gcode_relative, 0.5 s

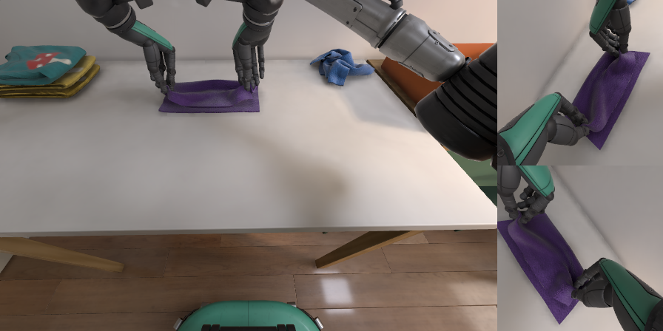R 682 3 847, -20 -9 -98, 91 36 -22, 0, tips 18 41 126, 22 57 127, 2 46 125, -13 47 121, -28 49 109. L 669 205 848, -19 8 -98, -88 43 20, 0, tips 17 -37 125, 22 -53 126, 7 -51 127, -13 -47 122, -28 -49 110. Base. Head 0 32. Camera 245 0 1087, 59 0 -80, 0 -100 0

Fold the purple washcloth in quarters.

T1 G91 G1 X-3.4 Y-5.2 Z-9.3 A1.5 B-3.3 C2.1 S0.0
T2 G91 G1 X-4.2 Y5.1 Z-11.3 A-1.2 B-3.3 C-0.9 S0.0
